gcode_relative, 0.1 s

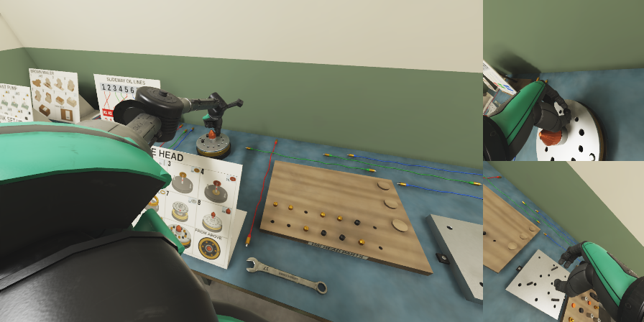R 602 -301 307, 1 0 -100, 87 50 1, 31, tips 15 23 124, 24 70 125, 6 70 125, -10 40 66, -21 39 60. L 536 674 77, 0 1 -100, -35 -94 -1, 3, tips 15 -34 124, 16 -59 125, 7 -45 62, -10 -43 56, -22 -42 51. Base. Head 43 40. Camera 72 58 557, 54 52 -66, 69 -73 -2

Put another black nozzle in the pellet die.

T2 G91 G1 X0.0 Y0.0 Z0.0 A0.0 B0.0 C0.0 S4.2
T2 M100 (thumb) 0.0 1.7 0.0
T2 M100 (index) 0.0 -1.5 0.1
